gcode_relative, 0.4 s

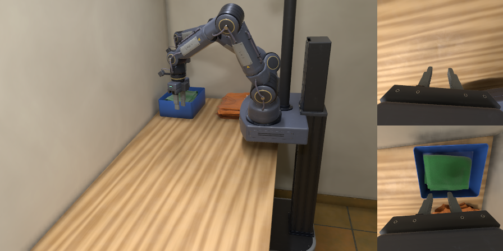R 551 -307 247, 0 0 -100, -5 -100 0, 37. L 438 198 251, 0 0 -100, -34 -94 0, 39. Base. Camera 32 1595 809, 23 -88 -41, -97 -23 -5

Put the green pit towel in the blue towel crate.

T1 G91 G1 X-3.9 Y2.9 Z-5.7 A-0.3 B-0.5 C10.7 S37.1
